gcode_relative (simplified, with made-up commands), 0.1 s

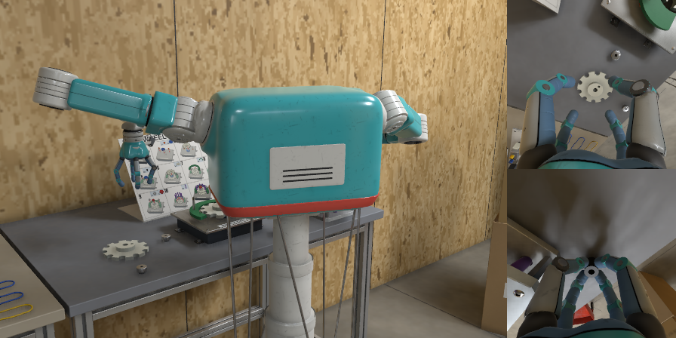R 484 -341 872, -1 -1 -100, 33 -94 1, 16, tips 0 -15 123, 15 0 122, 0 15 123, -15 0 123. L 282 400 1041, -1 0 -100, 10 -100 -1, 66, tips 0 40 123, 39 0 123, 0 -39 123, -40 0 123. Base. Camera -1334 424 1494, 94 -23 -25, -23 -97 0

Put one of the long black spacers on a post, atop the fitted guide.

T1 G91 G1 X0.0 Y0.0 Z0.0 A0.0 B0.0 C0.0 S0.0
T1 M100 (thumb) 0.0 3.4 -1.9
T1 M100 (index) -4.4 0.0 -3.1
T1 M100 (middle) 0.0 -3.9 -3.5
T1 M100 (ring) 3.8 0.0 -3.0
T2 G91 G1 X0.0 Y0.0 Z0.0 A0.0 B0.0 C0.0 S66.3
